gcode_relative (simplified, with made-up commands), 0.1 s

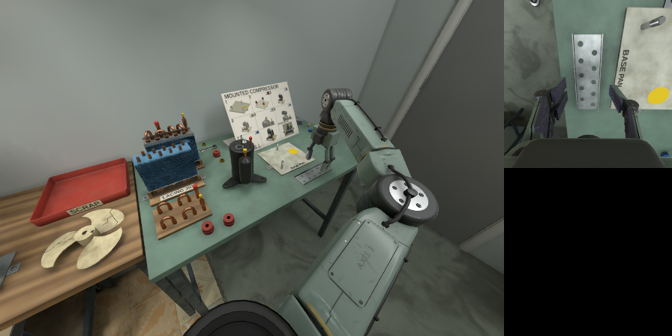R 750 -362 69, 0 0 -100, 91 41 0, 72. Base. Head -9 39. Camera 241 -13 484, 77 -12 -63, -15 -99 0

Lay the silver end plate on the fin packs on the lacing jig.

G91 G1 X-0.4 Y0.3 Z-1.4
